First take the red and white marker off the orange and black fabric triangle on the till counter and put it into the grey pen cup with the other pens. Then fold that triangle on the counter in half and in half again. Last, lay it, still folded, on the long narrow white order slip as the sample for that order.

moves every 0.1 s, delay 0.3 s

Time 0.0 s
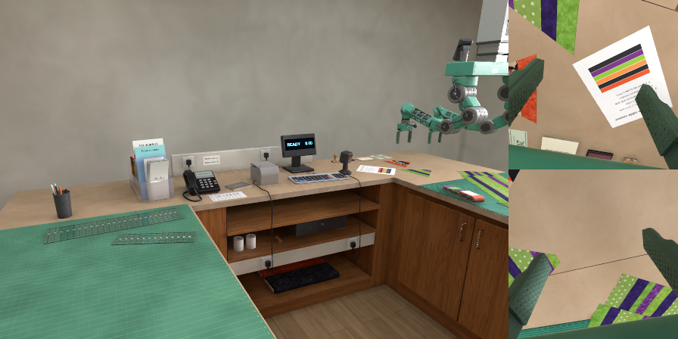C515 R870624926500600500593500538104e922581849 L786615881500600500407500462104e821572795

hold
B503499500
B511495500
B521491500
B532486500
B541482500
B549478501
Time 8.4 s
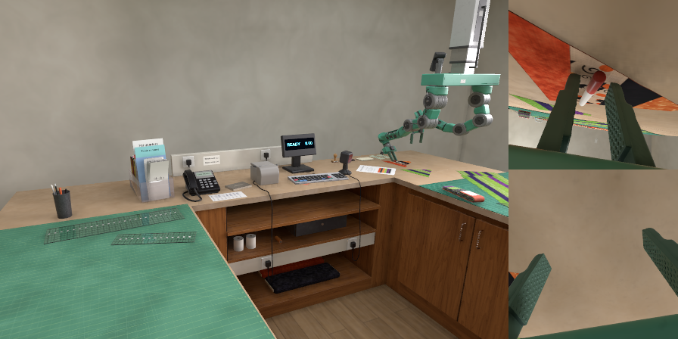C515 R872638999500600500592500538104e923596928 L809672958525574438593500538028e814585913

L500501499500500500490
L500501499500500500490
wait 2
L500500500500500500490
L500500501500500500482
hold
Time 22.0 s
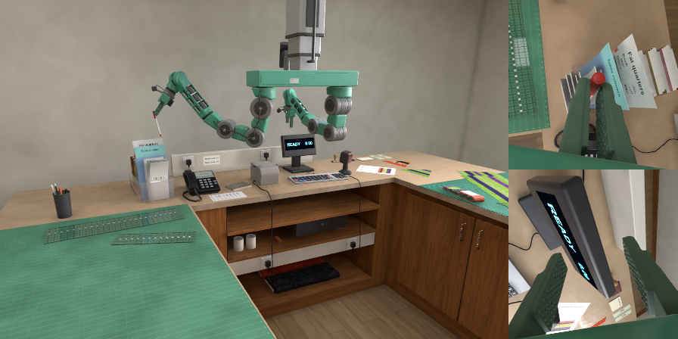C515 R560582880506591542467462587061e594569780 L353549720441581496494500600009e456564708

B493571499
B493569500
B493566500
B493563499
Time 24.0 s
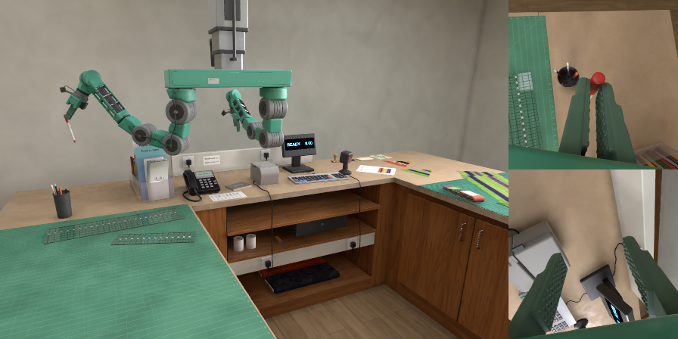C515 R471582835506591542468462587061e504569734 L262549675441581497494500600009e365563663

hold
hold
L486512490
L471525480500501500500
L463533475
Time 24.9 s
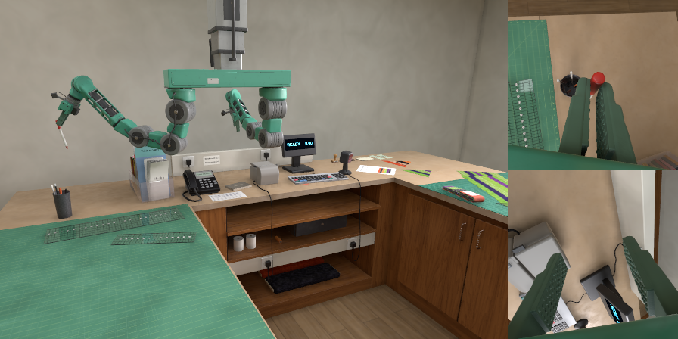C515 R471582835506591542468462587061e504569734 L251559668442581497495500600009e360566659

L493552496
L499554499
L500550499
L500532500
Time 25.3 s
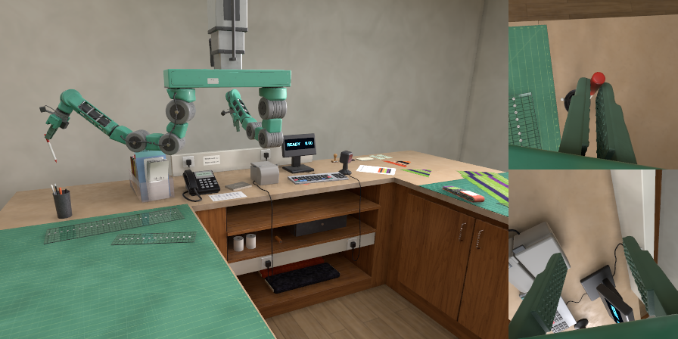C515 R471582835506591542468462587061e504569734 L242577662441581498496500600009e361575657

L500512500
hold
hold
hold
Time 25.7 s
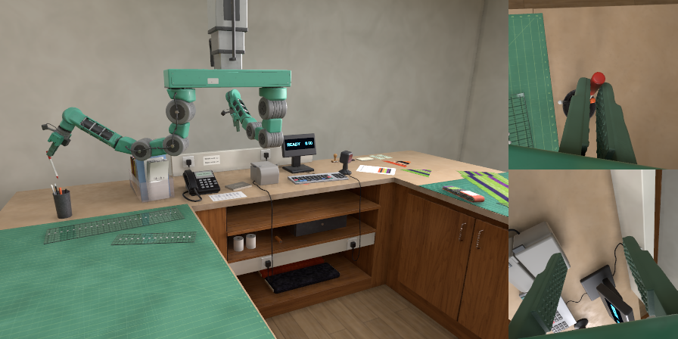C515 R471582835506591542468462587061e504569734 L242594662441581498496500600009e365581656

L500518500
L500536500
L502546500
L503538500
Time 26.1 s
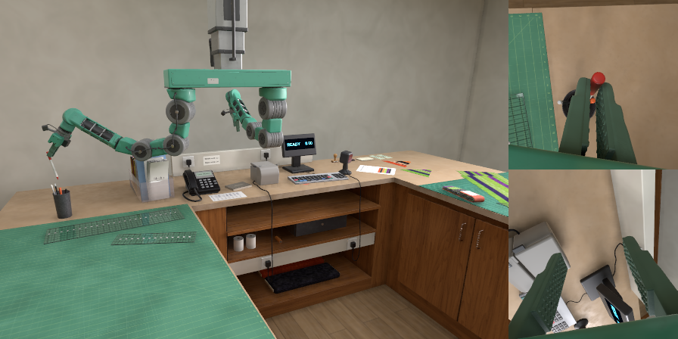C515 R471582835506591542468462587061e504569734 L242594662441581498496500600009e365582656

L504532500
L505529501
L506527501
L505526500
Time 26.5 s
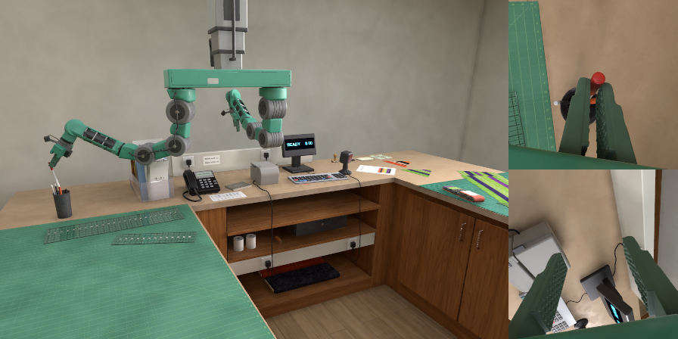C515 R471582835506591542468462587061e504569734 L242610662441581498496500600009e370588656

L506527500
L506528500
L506527500
L506526500
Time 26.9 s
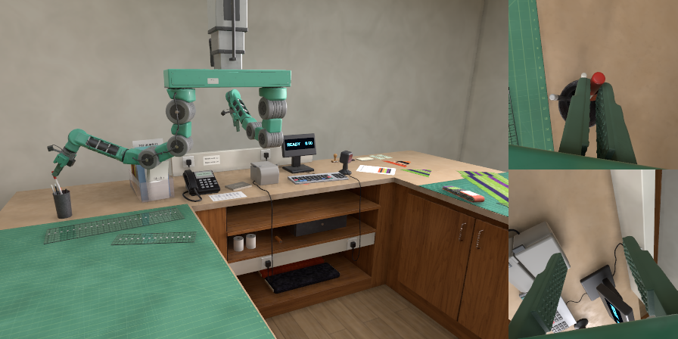C515 R471582835506591542468462587061e504569734 L245622662441581498496500600009e374593656

L506526500
L505526500
L503517500
hold
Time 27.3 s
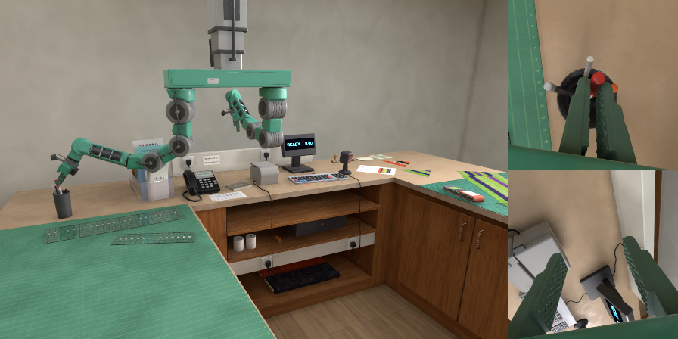C515 R471582835506591542468462587061e504569734 L247633662441581498496500600009e378596656

hold
L500500500500500500515
hold
hold
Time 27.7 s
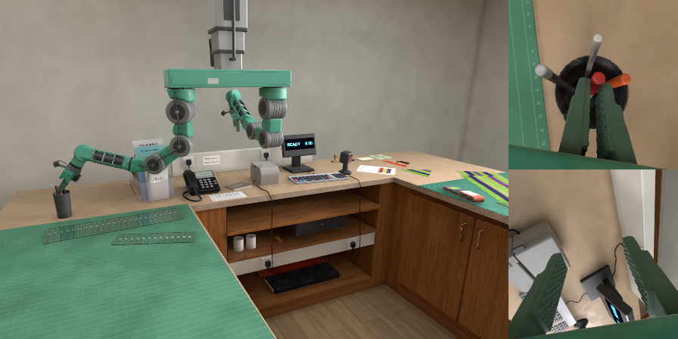C515 R471582835506591542468462587061e504569734 L248638662441581498496500600009e379597655

hold
hold
hold
L500498500
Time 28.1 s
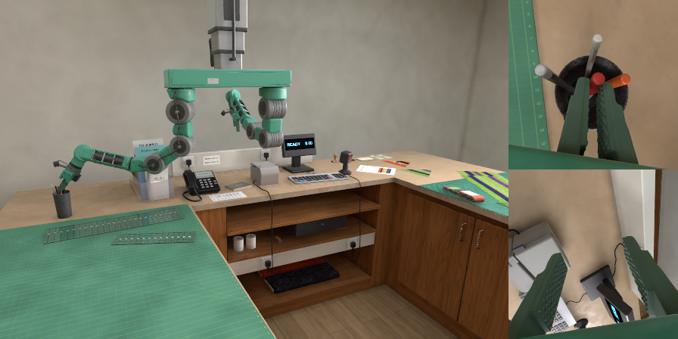C515 R471582835506591542468462587061e504569734 L248638662441581498496500600017e379597655

L497486500
L494473500
L492464500
L493464499500500500507
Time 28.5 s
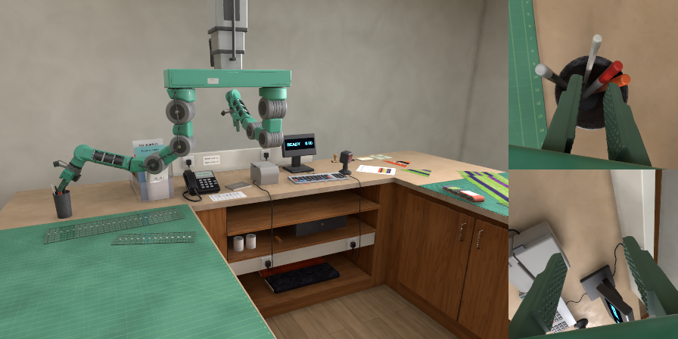C515 R471582835506591542468462587061e504569734 L248638662441581498496500600024e379597656

L495461499
Re500501500 L496458500500500499517e489483501
L498453500
L499451500500500500526
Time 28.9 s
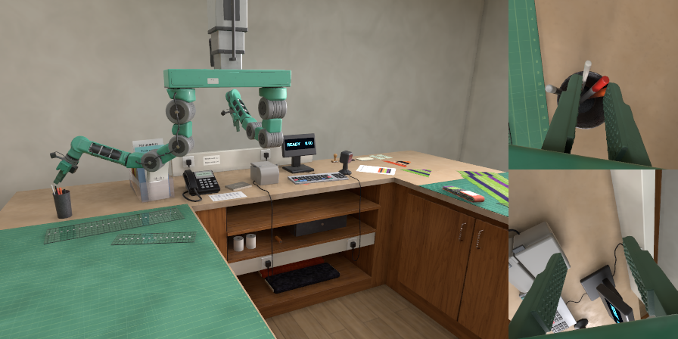C515 R471582835506591542468462587061e504569734 L246624662441581498496500600024e374593656

L501450500
L501449500500500500522
L500450501
L500450500500500500514
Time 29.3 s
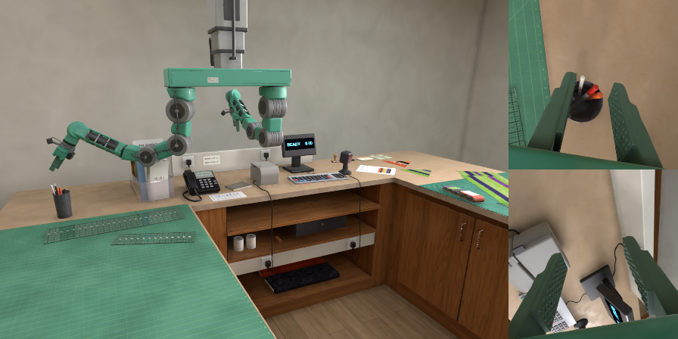C515 R471582835506591542468462587061e504570734 L245604662441581498496500600045e370586656

L500450500
L501453500
L500470500
L500489500
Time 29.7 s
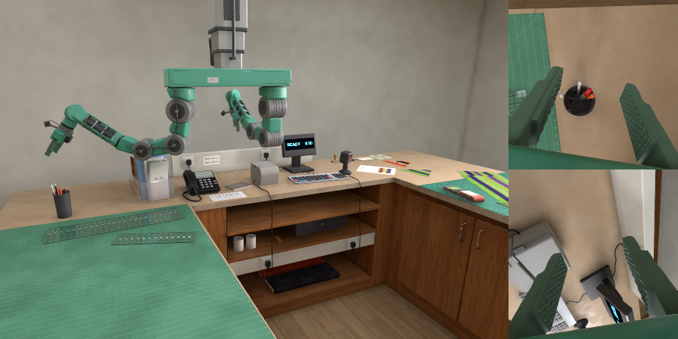C515 R471582835506591542468462587061e504570734 L245584662441581498496500600070e364577657

hold
hold
L500500500
B500498500
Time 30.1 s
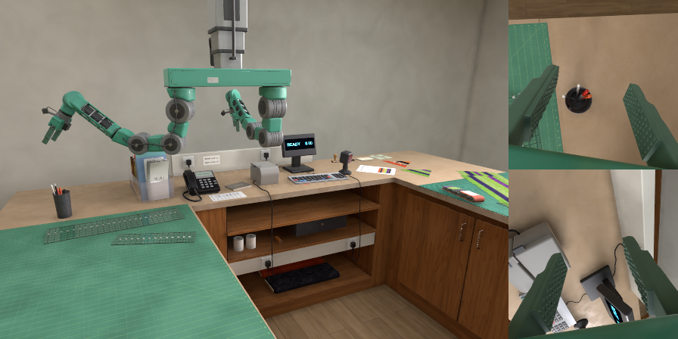C515 R471582835506591542468462587061e504570734 L245573662441581498496500600072e362573657

B500495500
B500489500
B501483500
B501477501
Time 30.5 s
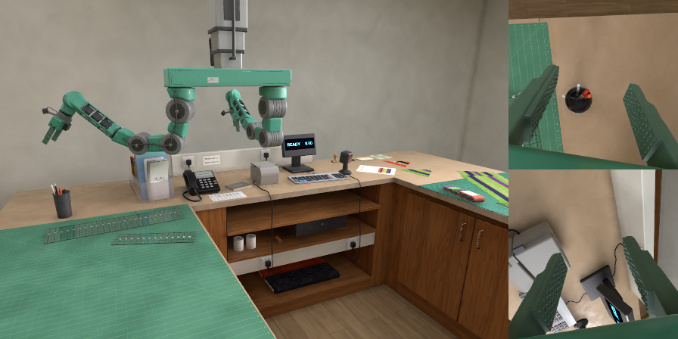C515 R471582835506591542468462587061e505570735 L246573662441581498496500600072e363574657

B501471501
B502466501
B502460501
B502455501
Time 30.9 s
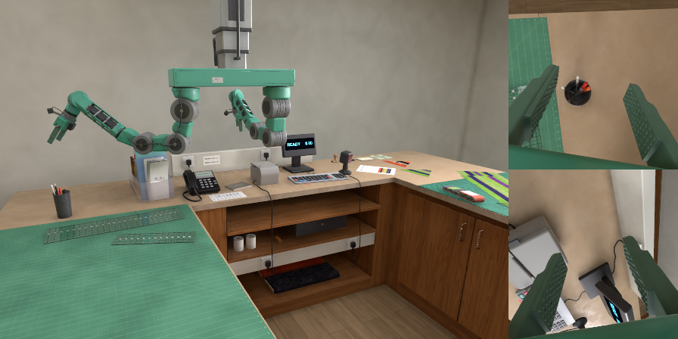C515 R478582838506591542468462587061e513570738 L253573665441581498496500600072e371573660

B502451501
B502447501
B502443501
B502439501
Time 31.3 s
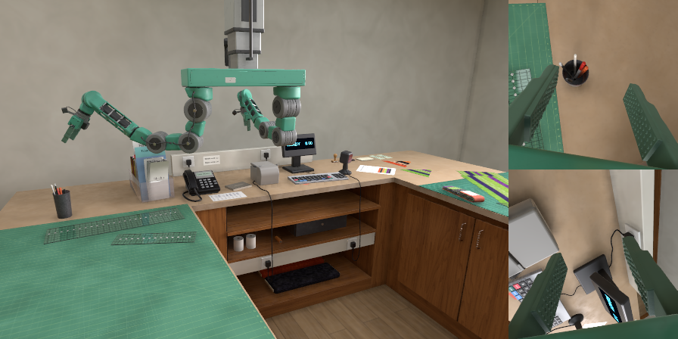C515 R494582845506591542467462587061e530570746 L269573671441581498496500600072e388574668

B503436501
B503433501
B503431501
B503428502
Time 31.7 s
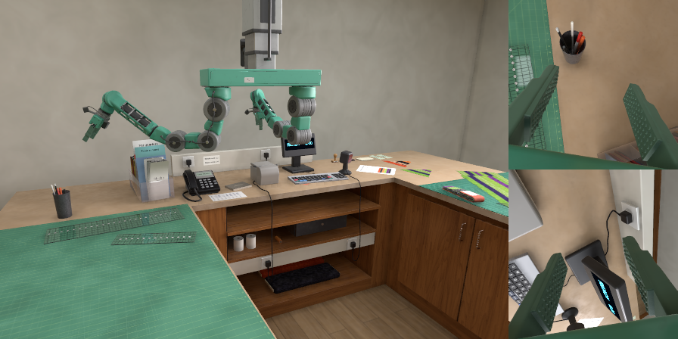C515 R517582855506591542467462587061e554570756 L292573680441581497495500600072e412574677

B503427502
B503426502
B503425501
B503425501
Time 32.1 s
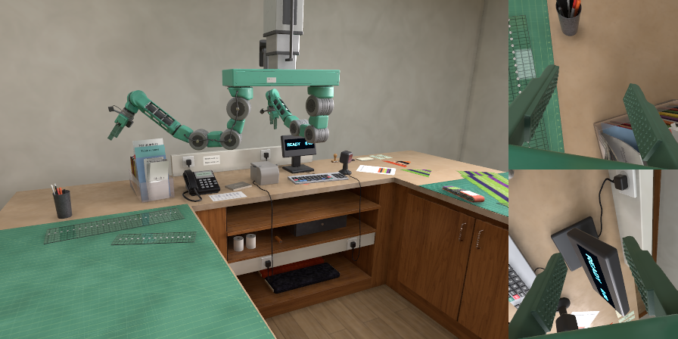C515 R543582867506591542467462586061e581570768 L320573691441581497495500600072e440574689

B503425501
B503426502
B503428502
B503429502
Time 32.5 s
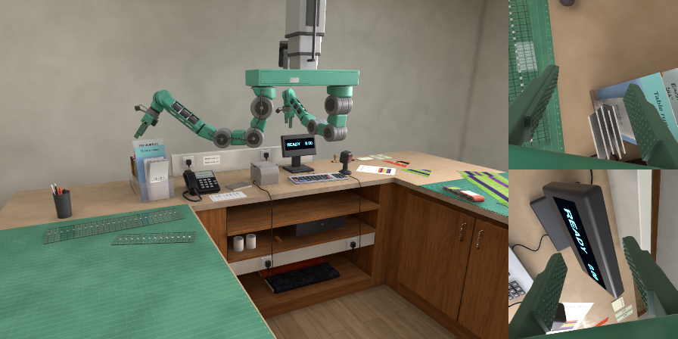C515 R572582880506591542466462586061e611570781 L350573704441581497494500600072e470574702

B503431501
B503434501
B503436501
B503439501
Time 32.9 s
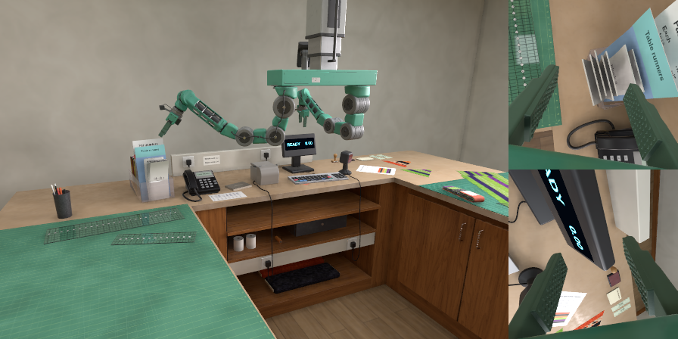C515 R600582892506591542466462586061e638570794 L378573715441581497494500600072e498574713

B502444501
B502448501
B502453501
B502458501
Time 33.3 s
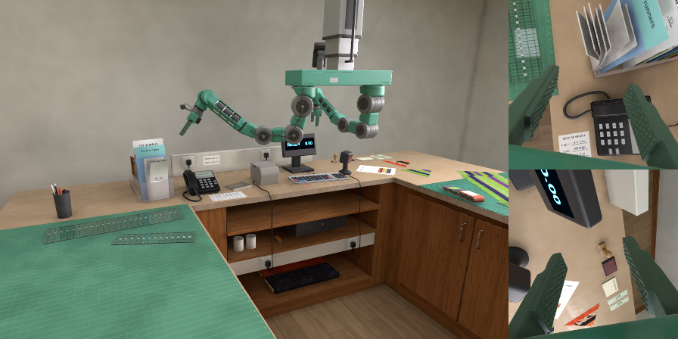C515 R624582903505591542466462586061e662570805 L403573725441581496494500600072e522574724

B502463501
B501468501
B501473501
B501478501
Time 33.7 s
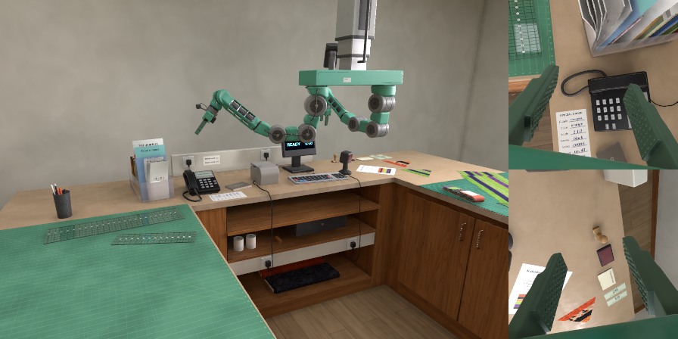C515 R641582912505591542465462586061e679570812 L421573733441581496493500600072e539574731

B501484500
B500490500
hold
B500497500
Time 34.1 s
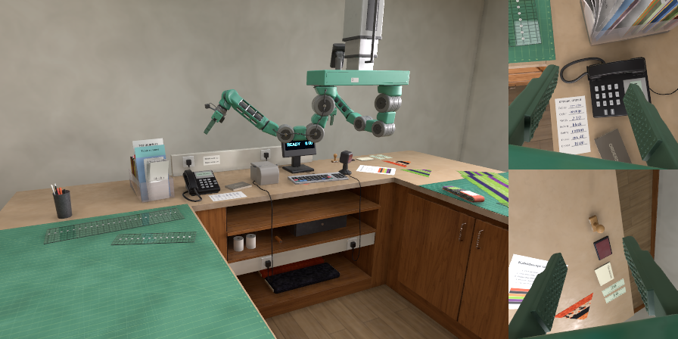C515 R651582916505591542465462586061e688570817 L431573737441581496493500600072e548574735

B501493500
B501486501
B501479501
B501474501
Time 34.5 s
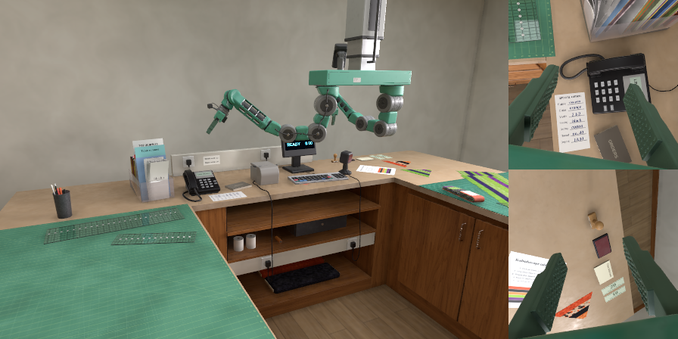C515 R653582917505591542465462586061e690570817 L433573737441581496493500600072e550574736

B501469501
B501464502
B501458502
B502454502
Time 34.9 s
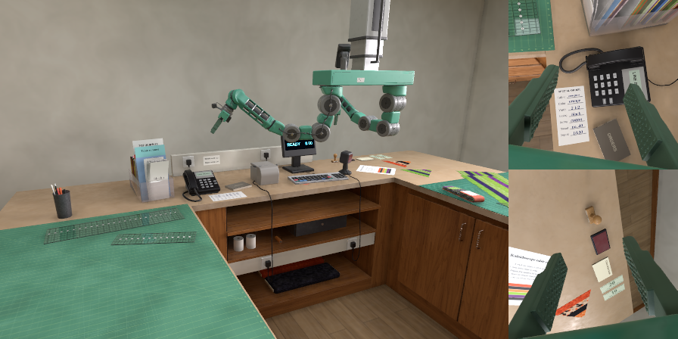C515 R661582921505591542465462586061e699570822 L441573741441581496493500600072e559574740

B502450502
B502445502
B503441503
B503438503
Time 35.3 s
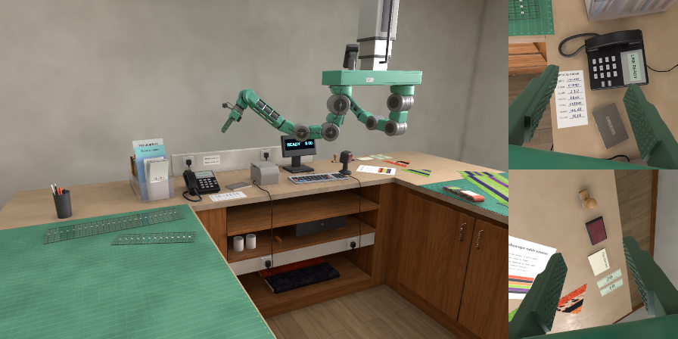C515 R677582928505591542464462586061e716570830 L458573747441581496492500600072e577574747

B503435503
B503433503
B503430503
B503428503
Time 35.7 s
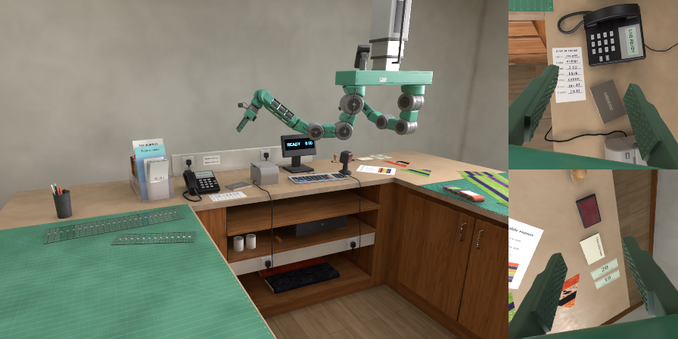C515 R698582939504591542464462585061e740570842 L481573756441581495491500600072e601573758

B503427503
B503425503
B503424503
B503424504
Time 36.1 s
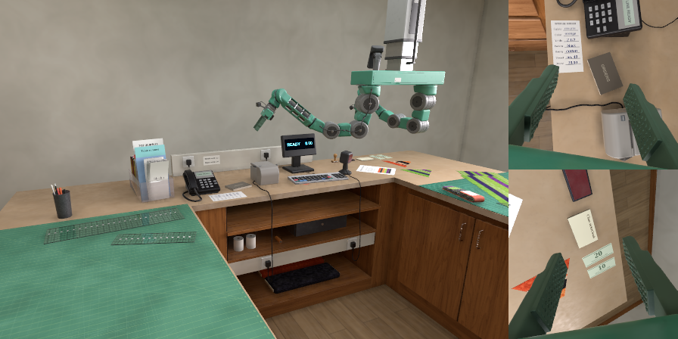C515 R724582952504591542463462585061e767570855 L509573767441581495491500600072e629574770

B503425504
B503427503
B503427503
B503428503
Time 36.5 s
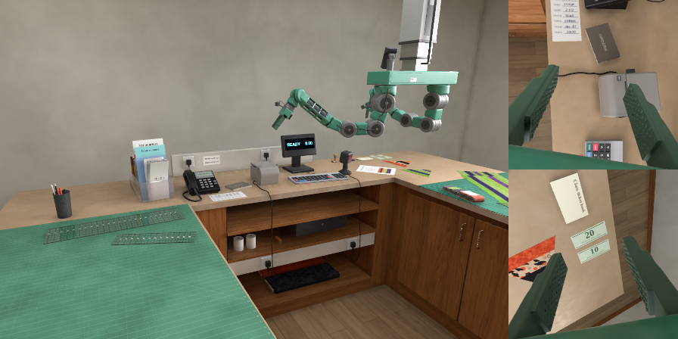C515 R752582967504591542462462584061e795570870 L538573779441581494489500599072e658574783

B503431503
B503434503
B503437503
B502440503
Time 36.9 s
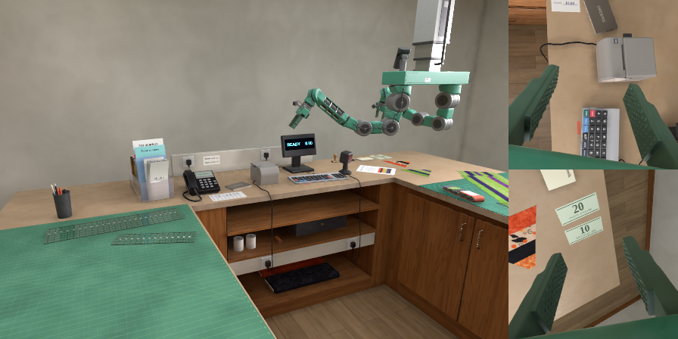C515 R778582980503591542461462584061e822570884 L566573791441581493489500599072e686574796

B502443502
B502447502
B502452502
B502457502
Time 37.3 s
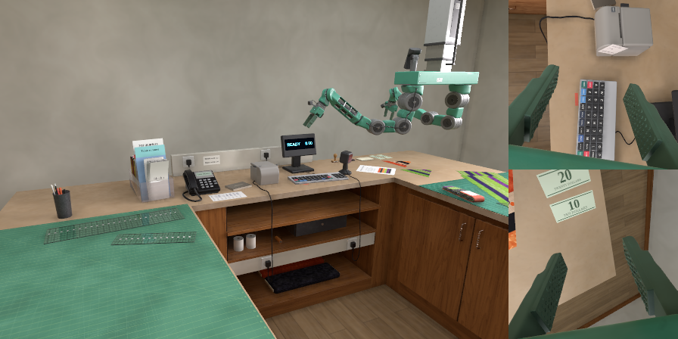C515 R800582992503591542461462584061e845570896 L590573801441581493488500599072e709574807

B502462502
B501467501
B501472501
B501478501
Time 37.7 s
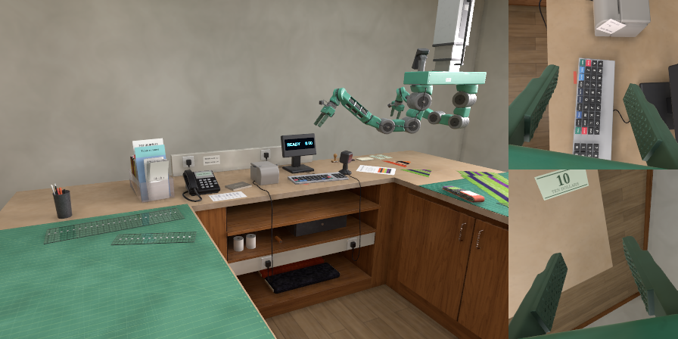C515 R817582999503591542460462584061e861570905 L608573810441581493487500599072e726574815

B501484501
B500489501
hold
hold
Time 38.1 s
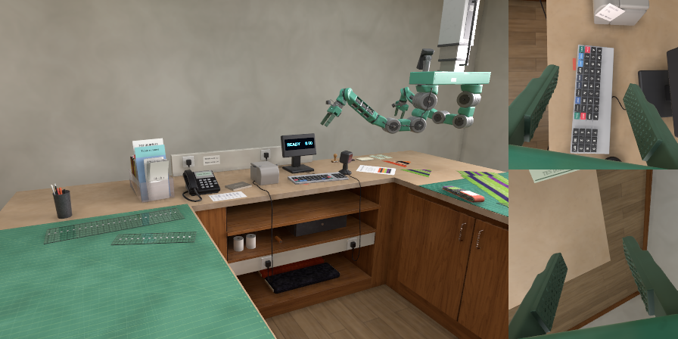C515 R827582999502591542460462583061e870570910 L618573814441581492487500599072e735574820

hold
hold
hold
R503514493498500500500 L510507517504495497500
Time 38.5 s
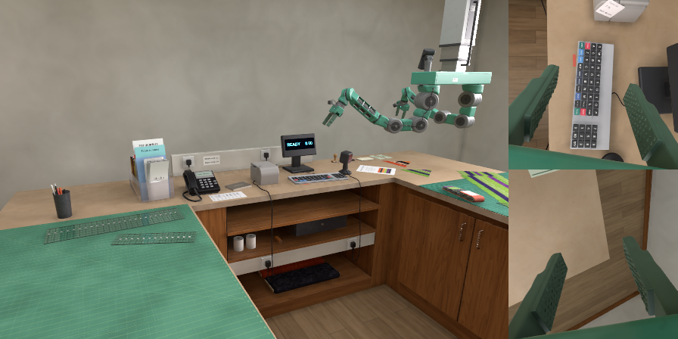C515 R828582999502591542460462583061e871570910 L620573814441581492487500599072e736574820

R505527486496500501500 L519514533509489494500
R507536482494499501500 L524519542511486492500
R507533483495499501500 L524518542511486492500
R506534482495500501500 L523518542511486492500
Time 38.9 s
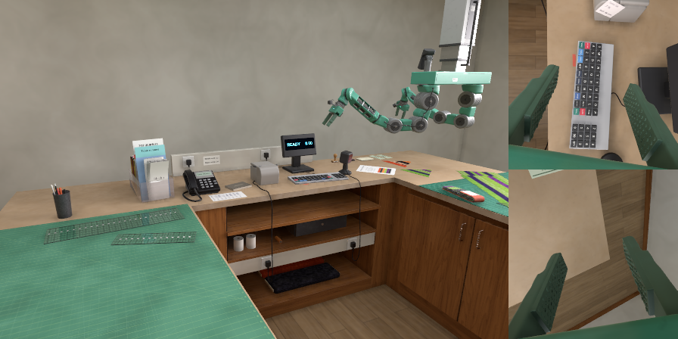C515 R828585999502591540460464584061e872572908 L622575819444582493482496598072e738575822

R506534482495500501500 L524518542511486492500
R506534482494499501500 L524518543512487492500
R507534482494499501500 L524517544512487492500
R507533482494500501500 L524518542511487492500
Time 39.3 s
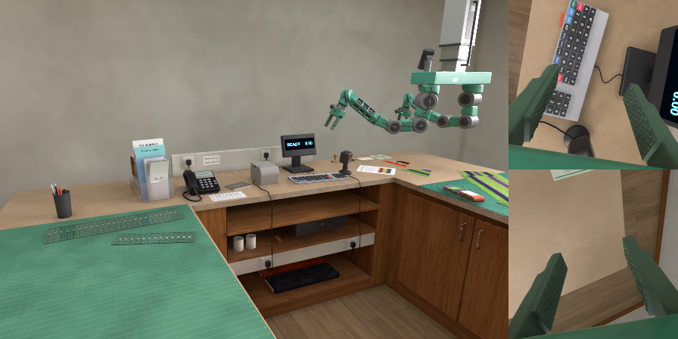C515 R831599998500594534460469586061e876579902 L632583836455589496462484591072e741577828

R507533481495500501500 L524517542511487492500
R508532480494499501500 L526517543511487492500
R508532478493499501500 L527517542509490493500
R509530477493499501500 L529518543506494494500
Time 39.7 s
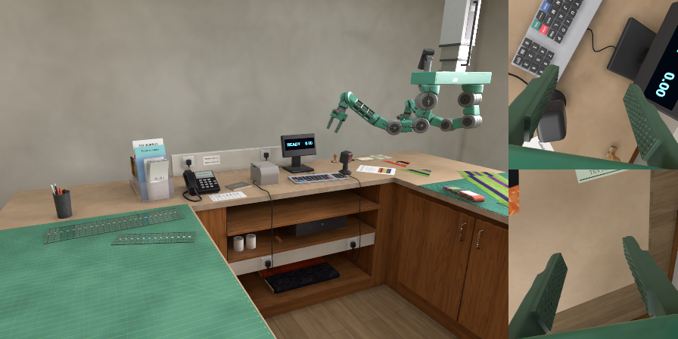C515 R834613991499597526460476588061e880585897 L642590854465593503443476579072e744579832

R509529476493499501500e510506485 L530517544503498495500
R509528475492499501500e510505485 L532517544502500495500
R509528474492500501500e509505485 L533517544502501495500
R510528473492500501500e509506485 L534518543502501495500
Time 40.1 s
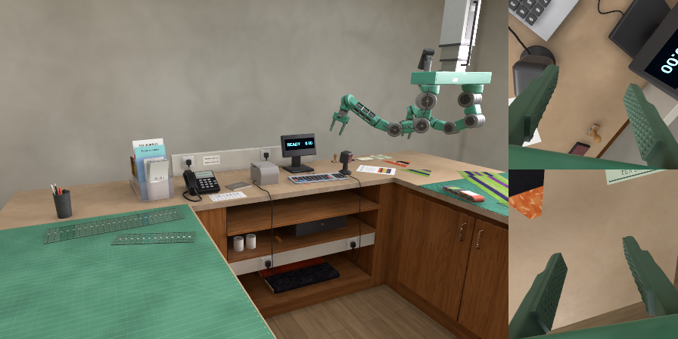C515 R837626982497598517459483589061e884589890 L654597871473596509431474568072e749583837

R511527473492499501500 L535517543502501495500
R510527474492499502500 L536517542502501495500
R509526476492499502500 L537517540502501495500
R506517484 L539517538501502496500
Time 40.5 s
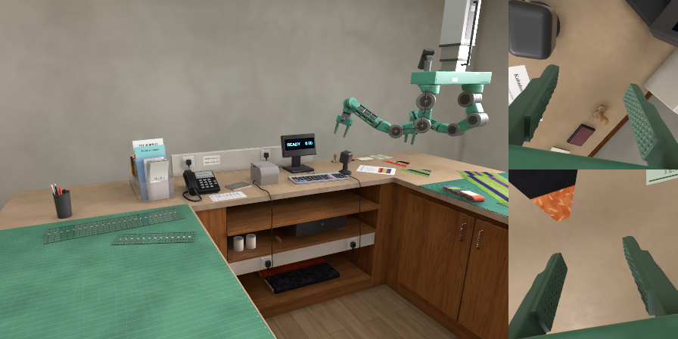C515 R841638971496600506458493591061e888591884 L668604889479597512430477568072e754587841

R502507493498500500500 L541516537500503496500
L542516535500503496500
L544517533500503496500
L545517531500504496500
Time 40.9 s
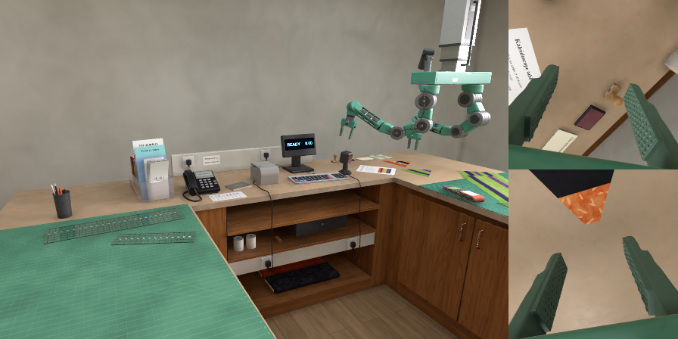C515 R844646963493600497457500590061e890593880 L683611905485598514430480569072e760590844

L545516530499504496500
R500499501 L547516529499503497500
L548516527500503497500
L550517524499504497500e516505501
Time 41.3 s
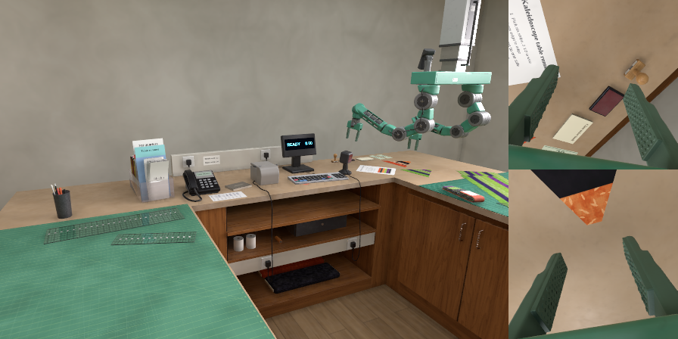C515 R844646963494600497458500591061e890593880 L702618919491599514433484572072e766593846

L549516521499505497500e515503501
L551516519499505497500e515504500
L552517517499505497500e514507499
L552516515498505497500e514506499
